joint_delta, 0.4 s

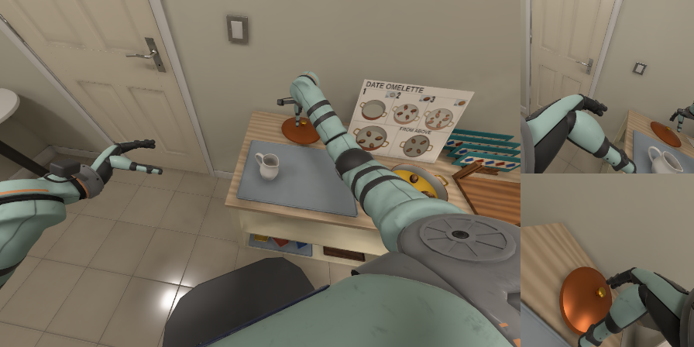R joints 51 33 -7 64 38 -98 63, 645 -406 145, -7 -11 -99, 86 -52 -1, 81, tips 13 -10 103, 20 88 105, 6 90 105. L joints 27 52 -18 134 63 -61 111, 452 107 286, 13 -89 -45, -99 -16 3, 81, tips 13 10 103, 18 -89 104, 3 -89 105. Torso joints 267. Base. Camera 117 -27 604, 54 -22 -81, -34 -94 3

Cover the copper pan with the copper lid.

R512510497465495536477500t500500500i500501500m500500500 B500500500
